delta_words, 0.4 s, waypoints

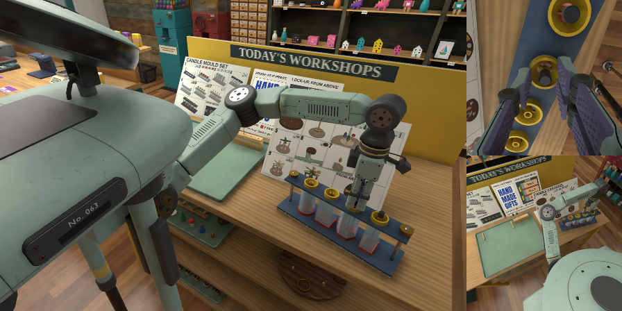R 318 501 530, -2 100 -1, -41 -2 -91, 28. Base. Camera 652, -1 56 83, 100 2 0

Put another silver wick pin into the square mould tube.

R left 32 up 38 away 25 B500500500
